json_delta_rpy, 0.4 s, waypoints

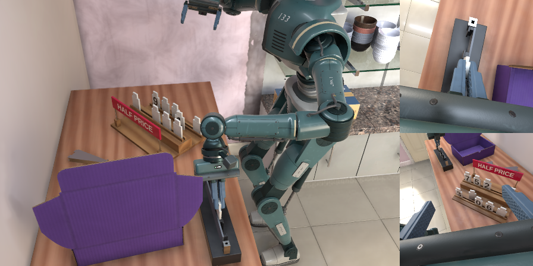R 377 -118 327, 32 85 -43, 95 -29 14, 110. L 425 577 123, -2 45 -89, 100 4 0, 5. Base. Camera 578 1291 925, -11 -78 -61, -99 14 0

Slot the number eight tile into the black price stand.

{"left": {"position": {"x": -0.1, "y": -0.4, "z": -22.3}, "grip": 0.00}, "base": {"forward": -0.1, "left": 0.0, "turn_left": 0.0}}
